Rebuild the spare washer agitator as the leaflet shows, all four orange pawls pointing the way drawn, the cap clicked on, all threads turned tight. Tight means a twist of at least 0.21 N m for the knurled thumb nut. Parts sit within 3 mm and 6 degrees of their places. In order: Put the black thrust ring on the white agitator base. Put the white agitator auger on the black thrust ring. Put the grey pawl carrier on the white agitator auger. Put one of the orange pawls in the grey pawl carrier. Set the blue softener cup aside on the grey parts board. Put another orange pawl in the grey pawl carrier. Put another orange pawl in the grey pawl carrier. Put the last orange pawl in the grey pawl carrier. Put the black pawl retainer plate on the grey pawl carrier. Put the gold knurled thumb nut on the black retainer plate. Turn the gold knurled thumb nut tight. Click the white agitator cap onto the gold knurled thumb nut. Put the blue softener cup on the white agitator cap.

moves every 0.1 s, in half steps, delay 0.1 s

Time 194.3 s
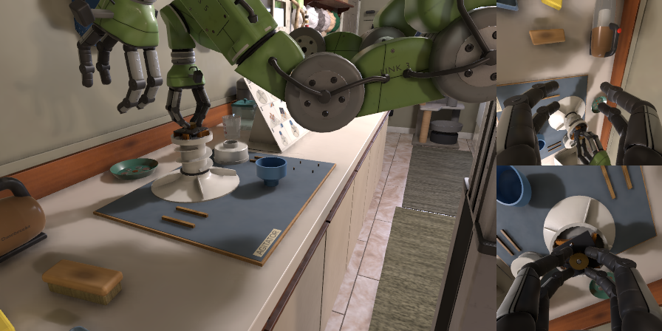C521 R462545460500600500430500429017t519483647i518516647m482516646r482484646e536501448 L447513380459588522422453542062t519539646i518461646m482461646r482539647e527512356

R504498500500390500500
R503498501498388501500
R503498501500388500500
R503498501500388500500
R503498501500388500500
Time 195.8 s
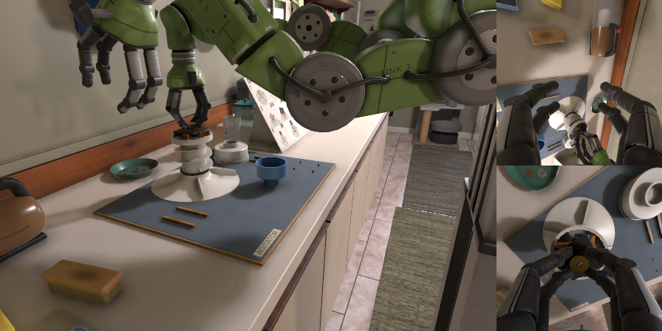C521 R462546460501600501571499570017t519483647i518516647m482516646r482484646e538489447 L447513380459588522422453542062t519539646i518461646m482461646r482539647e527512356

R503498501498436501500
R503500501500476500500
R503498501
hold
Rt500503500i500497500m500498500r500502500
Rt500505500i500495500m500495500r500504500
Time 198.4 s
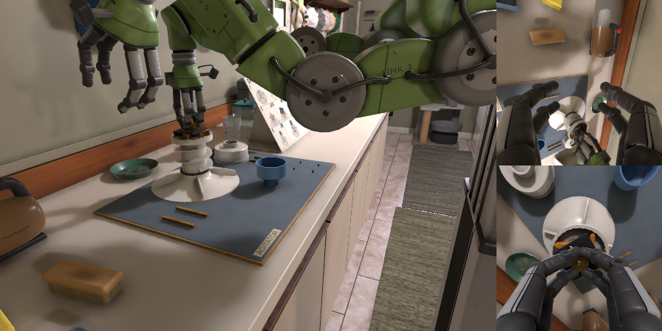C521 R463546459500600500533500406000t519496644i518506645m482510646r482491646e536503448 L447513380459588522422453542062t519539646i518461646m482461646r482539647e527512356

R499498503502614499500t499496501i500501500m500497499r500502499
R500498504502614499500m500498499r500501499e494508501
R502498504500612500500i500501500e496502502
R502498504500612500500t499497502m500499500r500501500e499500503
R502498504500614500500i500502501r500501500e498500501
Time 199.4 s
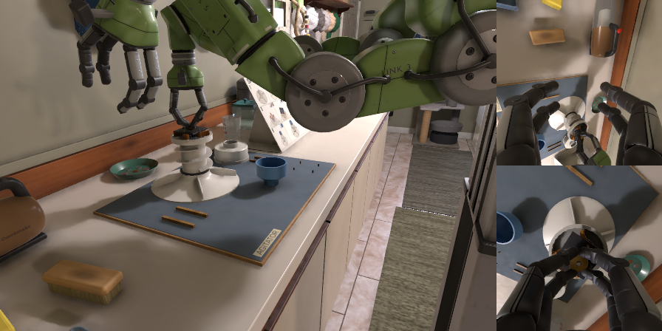C521 R462546459500600500400500495000t519492645i518507645m482511647r482489646e535506448 L447513380459588522422453542062t519539646i518461646m482461646r482539647e527512356

hold
hold
Rt499495501i500506501m500502500r500497500
Rt499489501i500513501m500509500r500491500
Rt499485501i500517501m500513500r500487500
Rt500488500i500515501r500489500
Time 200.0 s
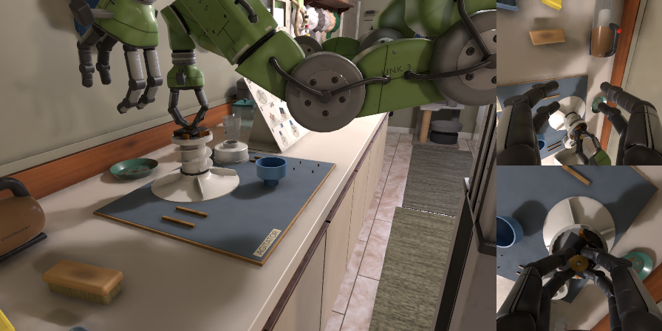C521 R462546460500600500400500496019t518482647i518517646m482518647r482482646e535506448 L447513380459588522422453542062t519539646i518461646m482461646r482539647e527512356

R503500501
Rt500498500i500503500
hold
hold
R503498505
R504496512
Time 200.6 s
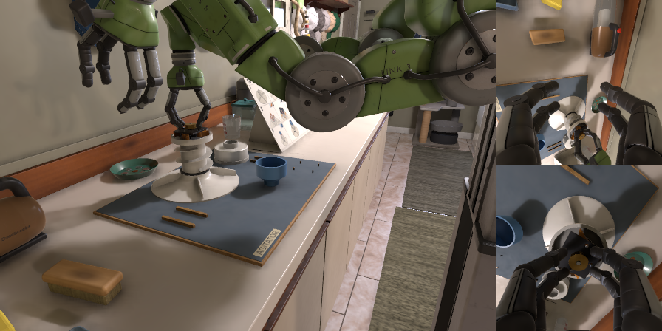C521 R462546460500600500400500496033t518475647i518524646m482524647r482476647e535506448 L447513380459588522422453542062t519539646i518461646m482461646r482539647e527512356

R503498514
R502500517
R501500515
R502500512
R504500507
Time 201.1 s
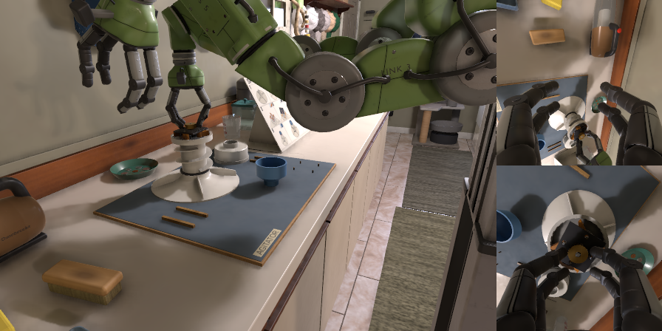C521 R462546464500600500400500496033t518475647i518524646m482524647r482476647e535506450 L447513380459588522422453542062t519539646i518461646m482461646r482539647e527512356

hold
hold
Rt500503500i500497500m500496500r500503500
Rt500505500i500495500m500494500r500505500
Rt500505500r500505500
Rt501500500i500495500m500494500r500505500
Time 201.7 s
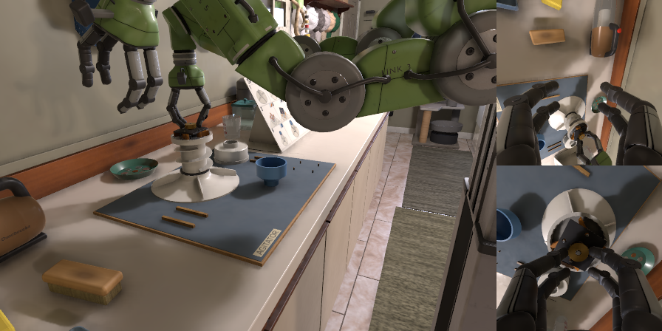C521 R462546464500600500400500496027t518478647i518521647m482520647r482479647e535506450 L447513380459588522422453542062t519539646i518461646m482461646r482539647e527512356

Rt500499500i500500499m500495500r500505500
Rt500508498i500491497m500491497r500508497
Rt500522492i500472488m500474487r500526488
Rt500533483i500458475m500461474r500539475
R503498501500502500500t500535480i500455471m500465474r500535475
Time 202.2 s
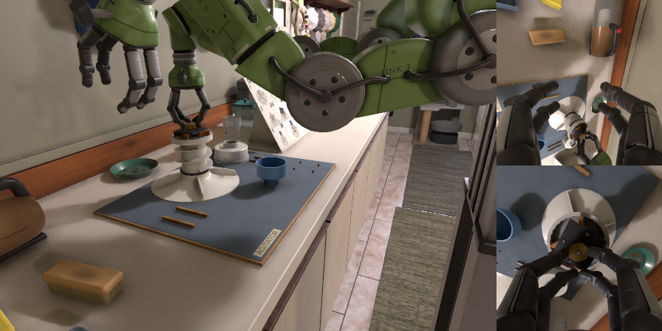C521 R462546464500600500400500496023t519480647i518519646m482504642r482494642e535506450 L447513380459588522422453542062t519539646i518461646m482461646r482539647e527512356

R504498500500514500500t500534482i500456473m500470479r500530480
R506496499500528500500t500532483i500457475m500472481r500528482
R507496501500534500500t500531484i500458476m500473482r500527483
R507496501500536500500t500530485i500459477m500474483r500526483e504496500 Le498502501
R509496500501536502500i500460478m500475484r500526484
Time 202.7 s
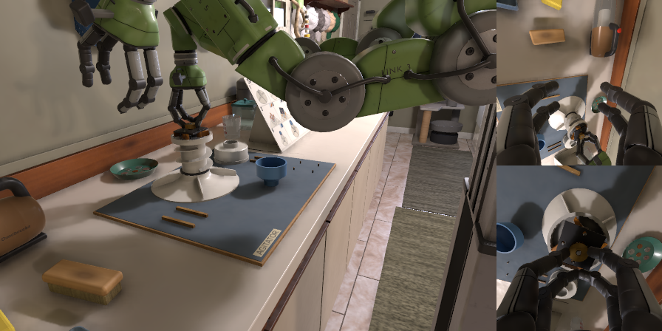C521 R463546464500600500402500519022t518480646i518519646m482504641r482494642e536506450 L447513380459588522422453542062t519539646i518461646m482461646r482539647e527512356

R508496498501536502500i500461478r500525484
R508498498500538500500t501529486r500525485
R508498498498538501500i500461479m500476485r500524485
R506498499498536501500t501528486i500462479
R506498499500534500500
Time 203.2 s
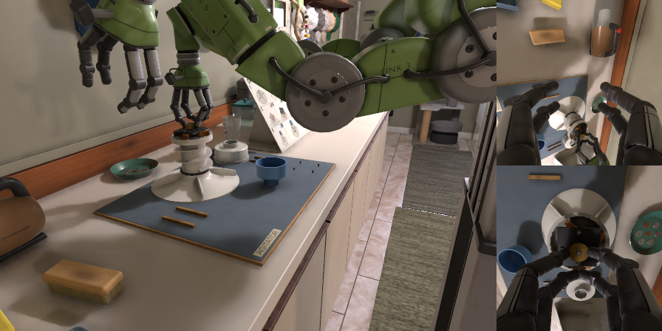C521 R465546464499600500413500550022t518480646i518519646m482504642r482494642e537509450 L447513380459588522422453542062t519539646i518461646m482461646r482539647e527512356

R505496497500528500500
R504498498500520500500
R504498498500514500500
R504496498500512500500
R502498499500512500500
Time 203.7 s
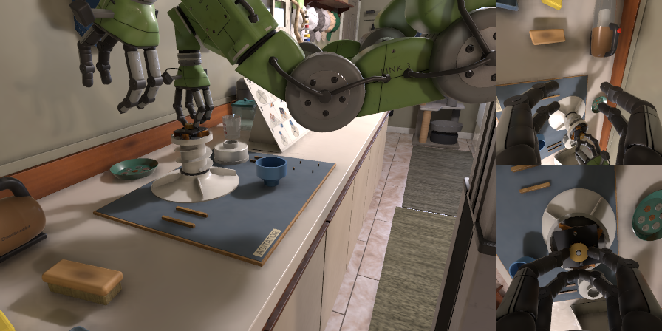C521 R465546463500600500423500564022t518481646i518519646m482504642r482494642e537510449 L447513380459588522422453542062t519539646i518461646m482461646r482539647e527512356

R504498500500514500500
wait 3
Rt501522491i500470486m500482490r500518490
Rt500508498i500489497m500493497r500507497
Rt500499500i500500501m500501500r500499500
Rt500499500i500501500
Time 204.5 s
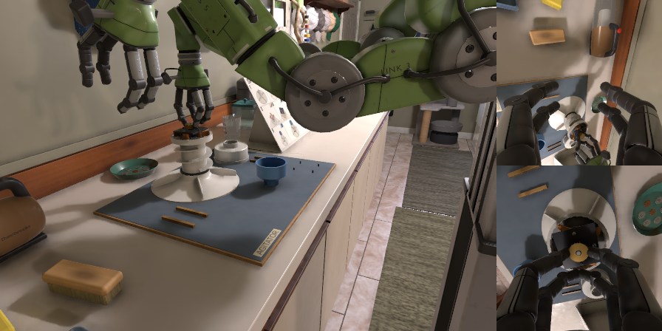C521 R465546463500600500427500568024t517479647i518519646m482505642r482494642e537510449 L447513380459588522422453542062t519539646i518461646m482461646r482539647e527512356

Rt500499499i500502499m500501499r500499499
Rt500499499i500502499m500502499r500498499
R502498499t501496500i500504500m500507501r500493501
Rt501495500i500504500m500513503r500488503
Ri500502500m500514504r500488504
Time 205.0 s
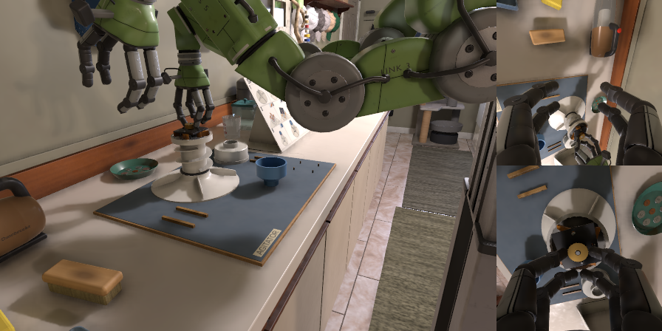C521 R465546463500600500427500568033t518474646i518524646m482512643r482486643e537510449 L447513380459588522422453542062t519539646i518461646m482461646r482539647e527512356

Rt501500500i500501500m500511503r500490503
Rt500503500r500494502
Rm500504501
R503496501500498500500
R503496501500496500500
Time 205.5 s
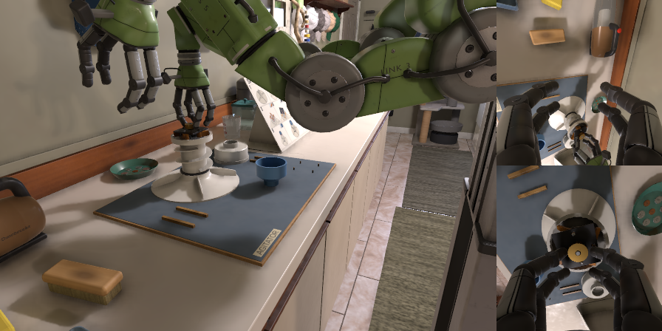C521 R465546463500600500427500568032t518476646i518524646m482524646r482477646e537510449 L447513380459588522422453542062t519539646i518461646m482461646r482539647e527512356

R503498501500496500500r500499500
hold
R503500501500498500500
hold
hold
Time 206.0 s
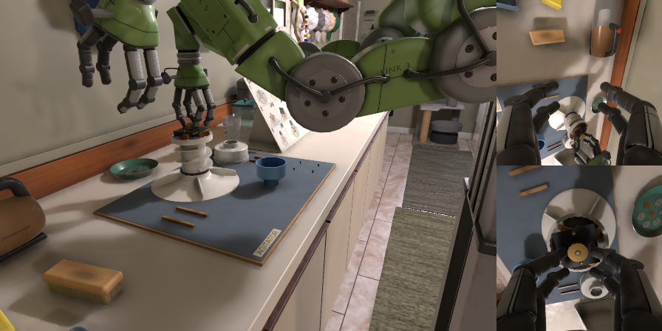C521 R465546463500600500425500566032t518476646i518524646m482524646r482476646e537509449 L447513380459588522422453542062t519539646i518461646m482461646r482539647e527512356

hold
Rt500502500i500498500m500498500r500502500
Rt500504500i500493500m500496500r500504500
Ri500491500r500504500
Rt500499500i500496500m500496500r500504500
